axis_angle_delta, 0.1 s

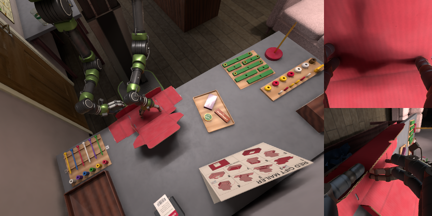R 457 -208 873, 10 88 -47, 2 47 88, 39, tips 0 -29 145, 12 27 146, -12 27 146. L 571 -56 798, 12 -3 -99, 23 97 0, 118, tips 0 67 146, 12 -70 146, -12 -66 147. Base. Camera 1036 -99 1813, -41 11 -91, 49 86 -11

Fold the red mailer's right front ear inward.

right position: -0.2 1.4 -0.2; rotation: -0.95 0.01 -0.31 1.6; gripper: 3.9; thumb: 0.0 0.0 0.0; index: 0.0 0.0 0.0; middle: 0.0 0.0 0.0
left position: -0.2 0.1 -0.8; rotation: 0.83 -0.10 -0.55 0.5; gripper: 10.1; thumb: 0.0 -0.9 0.1; index: 0.0 1.0 0.2; middle: 0.0 0.7 0.1
base: 0.0 0.0 0.0
